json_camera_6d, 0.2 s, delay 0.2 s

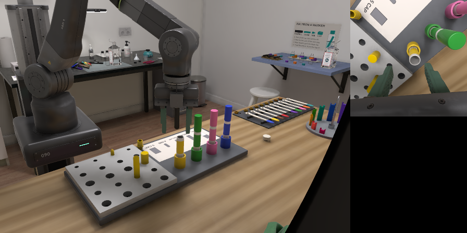R 2 32 751, -1 92 39, 100 2 -1, 53. Camera 464, 1 -92 -39
{"arm": {"position": [0.002, 0.032, 0.751], "rotation": [0.016, -0.385, 0.923, 1.000, 0.020, -0.009], "gripper": 0.053}}

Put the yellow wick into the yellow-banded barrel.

{"arm": {"position": [-0.055, 0.044, 0.714], "rotation": [-0.292, -0.373, 0.881, 0.956, -0.100, 0.274], "gripper": 0.027}}
